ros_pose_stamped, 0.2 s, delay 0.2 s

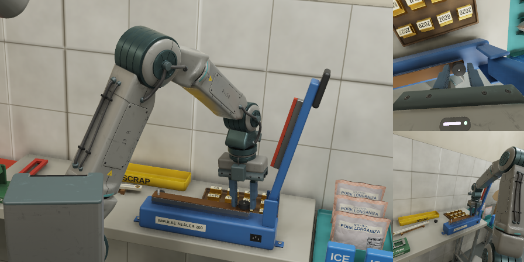R 312 -391 941, -4 -10 -99, -47 -87 10, 36. Base. Camera -885 -93 1602, 92 -13 -36, -12 -99 5
pose: {position: {x: 0.3122, y: -0.3906, z: 0.9412}, orientation: {x: 0.968, y: -0.246, z: -0.007, w: 0.051}}
gripper: {position: 0.0364}
base: {forward: 0.0000, left: 0.0000, turn_left: 0.000}

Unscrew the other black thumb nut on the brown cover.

pose: {position: {x: 0.3120, y: -0.3906, z: 0.9414}, orientation: {x: 0.755, y: -0.654, z: 0.019, w: 0.052}}
base: {forward: 0.0001, left: 0.0000, turn_left: 0.000}
